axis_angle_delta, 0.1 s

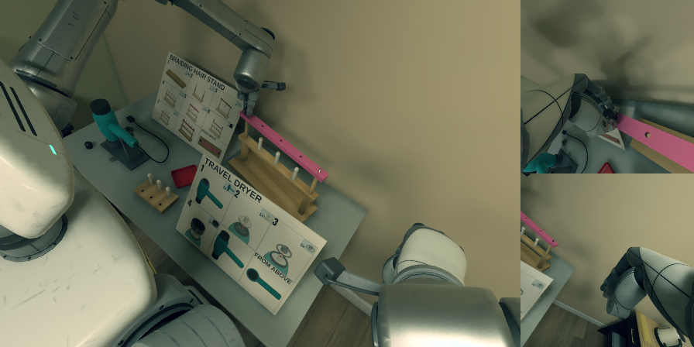R 367 -361 480, 23 -9 -97, 97 2 23, 0, tips 23 48 87, 19 51 134, 6 47 80, -10 43 71. L 663 195 285, -1 0 -100, -70 -72 0, 18, tips 16 -32 134, 26 -66 135, 7 -67 135, -11 -45 61. Base. Camera 102 -264 861, 52 34 -78, 66 -75 11

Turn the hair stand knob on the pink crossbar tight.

right position: 0.0 0.0 0.0; rotation: -0.96 0.05 -0.27 0.1; thumb: 0.0 0.0 0.0; index: 0.0 0.0 0.0; middle: 0.0 0.0 0.0; ring: 0.0 0.0 0.0
left position: 0.0 0.1 0.1; rotation: -0.01 -0.01 -1.00 26.0; gripper: 0.3; thumb: 0.1 -1.7 -0.5; index: -0.2 0.8 -0.3; middle: 0.0 0.9 -0.4; ring: -0.1 -0.1 -0.1
base: 0.0 0.0 0.0
